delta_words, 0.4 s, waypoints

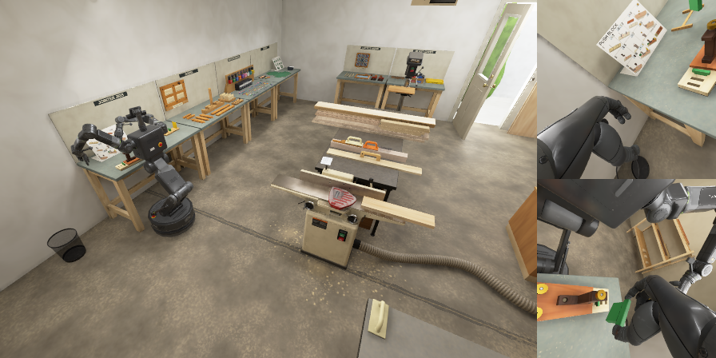R -1547 1184 2274, -27 96 -10, 35 0 -94, 33, tips 16 13 124, 15 78 125, 6 44 66, -10 42 59, -21 40 53. L -1708 1225 1931, 0 100 0, 57 0 -82, 48, tips 15 -15 124, 24 -78 125, 6 -78 125, -10 -40 66, -21 -39 60. Base. Camera 2289, -1 59 80, 100 1 0

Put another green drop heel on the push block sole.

R left 29 down 9 near 113 ccw 22 close 15t500506500i501493499m500500500r500500501l500500500 L right 0 open 1t500500500i500500500m500500500r500500499l500500500 B500500500
